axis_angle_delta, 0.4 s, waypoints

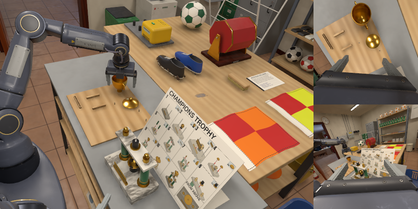R 283 -343 358, 75 66 -7, 65 -75 -12, 110. L 547 292 189, 11 18 -98, 85 -52 0, 104. Base. Camera 155 -562 876, 44 62 -65, 86 -50 10

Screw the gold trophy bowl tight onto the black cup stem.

right position: 0.0 0.0 0.0
left position: 5.2 13.7 -3.0; rotation: -0.33 0.11 0.94 28.5
base: 0.0 0.0 0.0
